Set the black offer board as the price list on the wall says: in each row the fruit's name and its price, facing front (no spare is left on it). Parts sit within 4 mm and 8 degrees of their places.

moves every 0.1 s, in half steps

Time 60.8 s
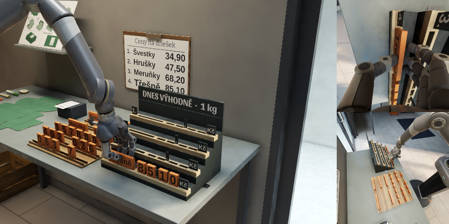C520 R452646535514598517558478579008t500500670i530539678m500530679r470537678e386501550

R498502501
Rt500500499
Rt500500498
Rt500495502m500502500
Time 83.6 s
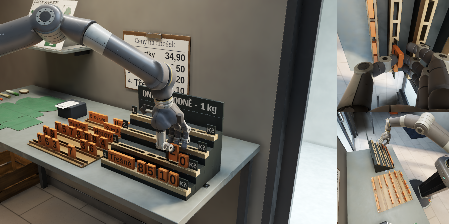C520 R502627517513597518557478579008t500499670i530539678m500530679r470537678e405524531

R499508503500502500500
R498514505
R498516505
R501514502
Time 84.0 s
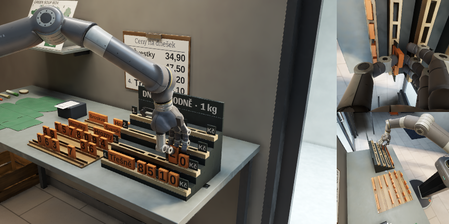C520 R501630518513597518558478578008t500499670i530539678m500530679r470537678e405524531

R500516500
R499518498
R499520498
R500516500e505516506
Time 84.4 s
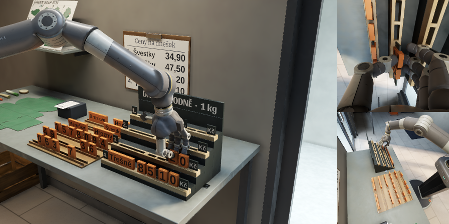C520 R501634518513598518558478578008t500499670i530539678m500530679r470537678e406527531

R500508500e503510507
Re503502501
hold
hold
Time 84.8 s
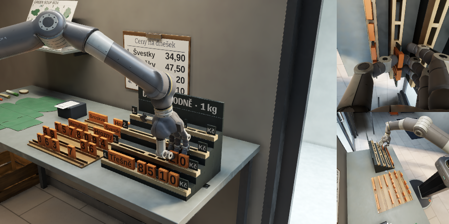C520 R502635518513597518558478578008t500499670i530539678m500530679r470537678e406528532

Rt500494503m500503500
Rt500493504
hold
Rt500495503m500502500
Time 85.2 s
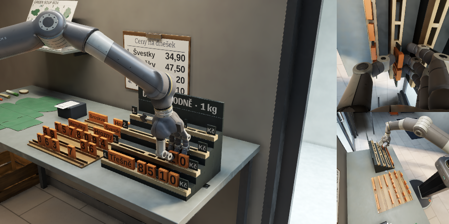C520 R502635518513597518558478578015t500494673i530539678m500533679r470537678e406528532

Rt500498501m500502500
Rt500500499m500502499
Rt500501499
Rm500502499
Rm500502500
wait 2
R500484500
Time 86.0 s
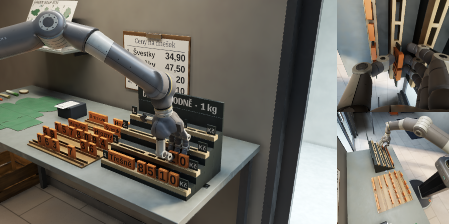C520 R502635518513597518558478578020t500493673i530539678m500536678r470537678e406528532

R496468502
R483458510
R468460521
R447472538499500503500
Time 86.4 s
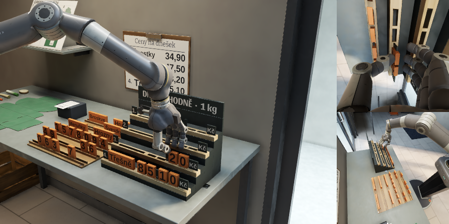C520 R498627520514597518558477578020t500493673i530539678m500536678r470537678e402519535

R429488551
R419496558e453440555
R416498557
R416498557
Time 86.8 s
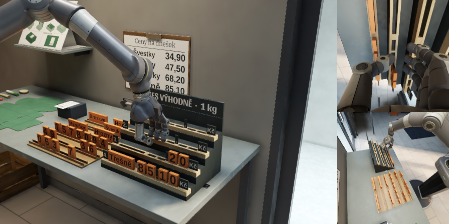C520 R481625532513598518558478578020t500493673i530539678m500536678r470537678e392506545

R416498557499500503500
R418500556
R416500557497500503500e448462540
R416500557e445466539
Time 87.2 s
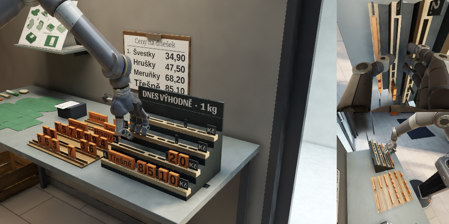C520 R462625544512598517558479578020t500493673i530539678m500536678r470537678e380495553

R419500558e444466532
R418500556e446466525
R418498556499498503500e445468523
R419500558
